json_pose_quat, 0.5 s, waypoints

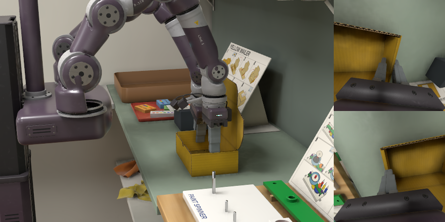R 422 -180 79, 0 -1 -100, 2 100 -1, 0. L 432 23 51, 1 26 -97, 2 96 26, 20. Base. Camera -5 -1613 584, 19 95 -26, 98 -21 -2
{"right": {"position": [0.422, -0.180, 0.079], "rotation": [0.000, -0.012, -1.000, 0.005], "gripper": 0.000}, "left": {"position": [0.432, 0.023, 0.051], "rotation": [0.002, 0.010, 0.991, 0.132], "gripper": 0.020}, "base": [0.000, 0.000, 0.000]}

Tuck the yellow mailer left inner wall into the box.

{"right": {"position": [0.421, -0.180, 0.070], "rotation": [0.004, -0.011, -1.000, 0.002]}, "left": {"position": [0.432, 0.021, 0.051], "rotation": [0.000, 0.011, 1.000, 0.006], "gripper": 0.019}}
